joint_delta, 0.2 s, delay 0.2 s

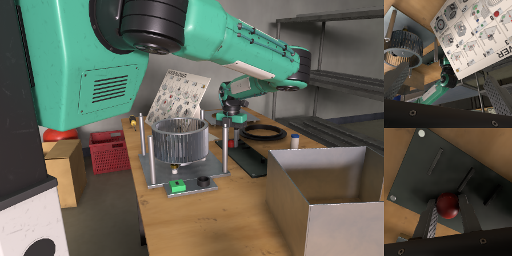R joints 71 20 -96 72 -104 73 53, 652 -90 21, -1 -1 -100, 3 -100 1, 31. L joints 71 68 -53 101 113 -83 -60, 575 337 384, 14 -59 -79, 99 1 16, 110. Torso joints 712. Base. Camera -330 -603 439, 78 55 -30, 57 -82 -3

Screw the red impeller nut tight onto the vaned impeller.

R536524511572513540514492 B500500500
